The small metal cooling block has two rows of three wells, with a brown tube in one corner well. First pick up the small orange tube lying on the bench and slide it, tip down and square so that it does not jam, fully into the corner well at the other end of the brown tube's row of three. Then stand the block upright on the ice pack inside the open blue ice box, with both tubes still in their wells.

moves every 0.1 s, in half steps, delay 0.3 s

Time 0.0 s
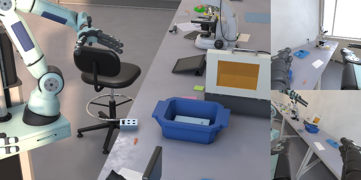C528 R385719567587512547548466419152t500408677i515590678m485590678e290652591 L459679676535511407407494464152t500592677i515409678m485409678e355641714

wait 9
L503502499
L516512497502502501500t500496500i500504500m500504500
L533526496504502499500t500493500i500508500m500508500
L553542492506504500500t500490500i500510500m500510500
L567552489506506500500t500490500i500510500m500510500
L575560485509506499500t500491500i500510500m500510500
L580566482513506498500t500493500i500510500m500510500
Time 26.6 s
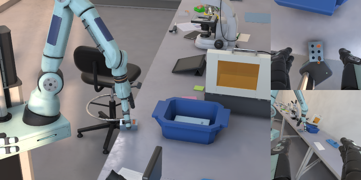C528 R385719567587512547548466419152t500408677i515590678m485590678e290652591 L488762682517598500499500400152t500589678i515410679m485411679e423636724

L500504500t500494500i500505500m500505500
L499508502t500491500i500508500m500508500
L499514502t500490500i500510500m500510500
L500518500t500490500i500510500m500510500
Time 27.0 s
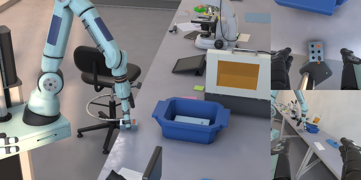C528 R385719567587512547548466419152t500408677i515590678m485590678e290652591 L488762682517598500499500400152t500591677i515410678m485411678e423636724

L501520498t500491500i500511500m500510500
L500522500t500493500i500511500m500511500
L500522500t500495499i500511499m500510499
L500522500t500495500i500511500m500511500
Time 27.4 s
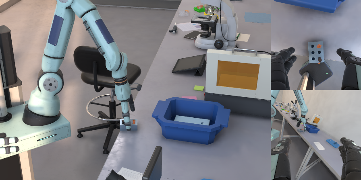C528 R385719567587512547548466419152t500408677i515590678m485590678e290652591 L488766682517598500499500400130t500577677i515425678m485425679e427637724

L500518500t500494500i500511500m500511500
L499514502t500492500i500511500m500511500
L500510500t500491500i500511500m500511500
L500508500t500491500i500512500m500511500
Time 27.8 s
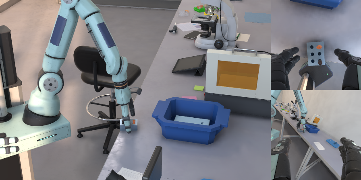C528 R385719567587512547548466419152t500408677i515590678m485590678e290652591 L488770682517598500499500400112t500571677i515437678m485436678e430638725

Lt500491500i500512500m500512500
Lt500491500i500511500m500512500
Lt500491500i500505500m500505500
Lt500491500i500505500m500505500
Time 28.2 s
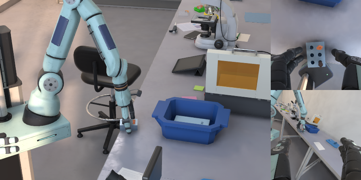C528 R385719567587512547548466419152t500408677i515590678m485590678e290652591 L488772682517598500499500400085t500560677i515452678m485451678e433639725

Lt500491500i500507500m500506500
Lt500490500i500510500m500509500
Lt500489500i500505500m500505500
Lt500488500i500501500m500505500
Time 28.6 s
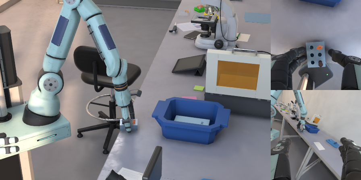C528 R385719567587512547548466419152t500408677i515590678m485590678e290652591 L488772682517598500499500400069t500550677i515458678m485458678e433639725

Lt500499500i500501500m500501500
Lt500497499i500506499m500505499
Lt500492497i500511498m500510498
Lt500487496i500512497m500512497
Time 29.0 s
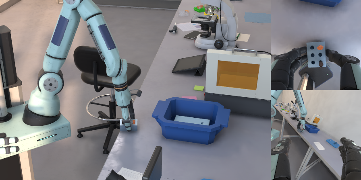C528 R385719567587512547548466419152t500408677i515590678m485590678e290652591 L488772682517598500499500400053t500539677i515463678m485464678e433639725

hold
L500496500t500486497i500512498m500512498
L500490500
L500480500
L498470499m500511497
L498456499
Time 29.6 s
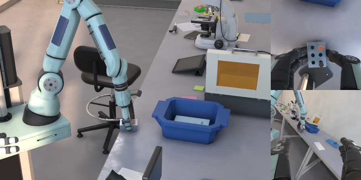C528 R385719567587512547548466419152t500408677i515590678m485590678e290652591 L488772682517598500499500400051t500540676i515466678m485466678e433639725

L500446500
L500450500
L500462500
L500472500e488498511
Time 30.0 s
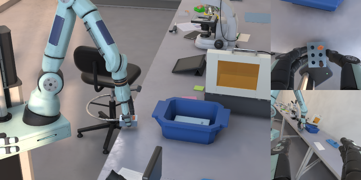C528 R385719567587512547548466419152t500408677i515590678m485590678e290652591 L488763682518598500499500400051t500540676i515467678m485466678e424636724

L500482500e497502514
L500492500
hold
hold
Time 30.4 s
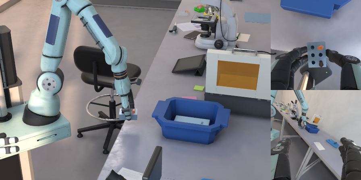C528 R385719567587512547548466419152t500408677i515590678m485590678e290652591 L488757682517598500499500400051t500540676i515467678m485466678e420635725

L503488499e501502509
L504478499e501504517
L507474498e501504522
L509476499e504504518
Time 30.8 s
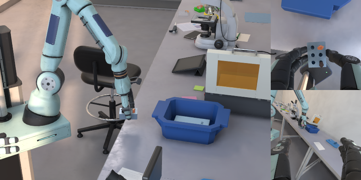C528 R385719567587512547548466419152t500408677i515590678m485590678e290652591 L488757682517598500499500400051t500540676i515467678m485466678e420635726

L515478499e508506515
L517480499e513506513
L520480498500502500500e513506513
L520480498e515506513
